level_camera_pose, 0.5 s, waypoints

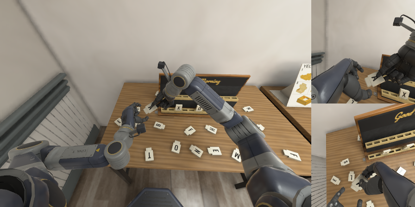R -13 417 383, -71 68 -17, 42 61 68, 3, tips 18 50 120, 21 69 126, 4 69 126, -10 40 66, -21 39 60. L -63 422 347, 50 57 66, 52 41 -75, 38, tips 16 -11 125, 15 -83 126, 6 -43 72, -10 -42 62, -22 -41 55. Base. Camera 1418, 0 72 69, 100 0 0
R497604346429568483542561568003t500500500i500500500m500500500r500500500l500500500 L484605337550557566552541425038t500500500i500500500m500500500r500500500l500500500 B500500500

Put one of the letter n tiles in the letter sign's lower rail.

R522602356453588493540529587000t501518489i499484496m500492497l500500499 L497609331552580529499534406038t500501500m500500503r500501503l500502503
